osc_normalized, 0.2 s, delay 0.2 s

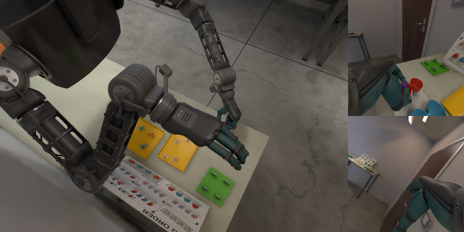R 587 -119 521, 50 1 -87, 87 0 50, 96, tips 15 -12 123, 21 106 124, 4 106 125, -13 107 122. L 531 138 63, -9 -56 -82, -99 17 0, 1, tips 18 -34 106, 18 -56 109, 7 -44 71, -10 -40 63. Base. Camera 620 -289 995, -29 35 -89, 84 53 -7

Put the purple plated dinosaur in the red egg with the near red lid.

[0.000, 0.000, 0.000, 0.000, 0.000, 0.000, -1.00, 0.000, 0.000, 0.000, 0.000, 0.000, 0.000, 0.000, 0.000, 0.000, 0.000, 0.000, 0.000, 0.000, 0.000, 0.000, 0.000, 0.000, 0.000, 0.63, 0.000, 0.015, -0.002, -0.006, -0.055, -0.001, 0.000, 0.000, 0.000, 0.000, 0.000, 0.013, 0.000, 0.000, 0.000]
